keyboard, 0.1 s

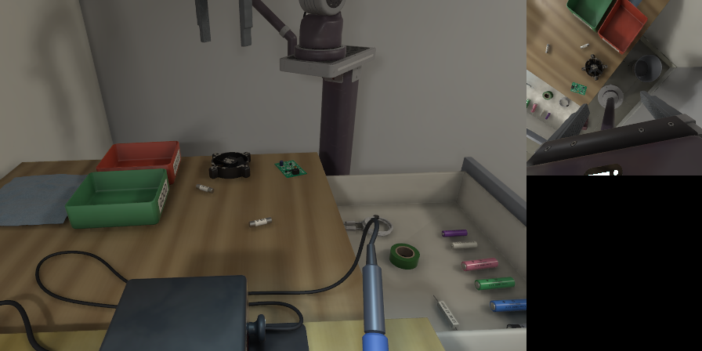R -88 119 862, 0 100 0, -80 0 60, 110. Camera 1163, -1 48 88, 100 3 0

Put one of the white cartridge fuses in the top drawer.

> f2 s3 x5
